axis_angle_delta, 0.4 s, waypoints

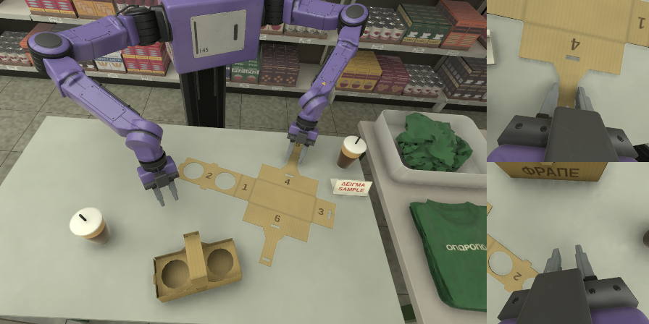R 576 -329 64, 34 4 -94, 11 -99 0, 30. L 556 126 19, 32 -29 -90, -67 -74 0, 35. Base. Camera 981 -317 767, -51 28 -81, 40 91 7

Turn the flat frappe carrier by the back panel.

right position: 0.0 0.0 0.0
left position: -4.6 1.6 0.0; rotation: 0.03 0.02 -1.00 16.4; gripper: 3.1
